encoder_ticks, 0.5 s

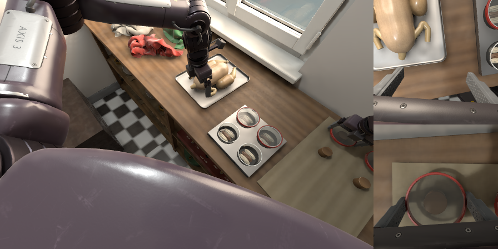R joints 84 50 -118 52 -47 6 128, 604 -515 34, 24 -13 -96, -47 -88 0, 99. L joints 102 30 -114 88 -63 9 102, 562 118 160, 12 -12 -99, -73 -68 0, 110. Torso joints 748. Base. Camera 118 20 660, 44 16 -89, 34 -94 0
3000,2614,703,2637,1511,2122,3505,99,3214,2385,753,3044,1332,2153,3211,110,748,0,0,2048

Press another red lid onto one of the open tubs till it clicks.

3025,2634,708,2670,1487,2108,3503,90,3214,2386,753,3045,1332,2153,3212,110,748,0,0,2048
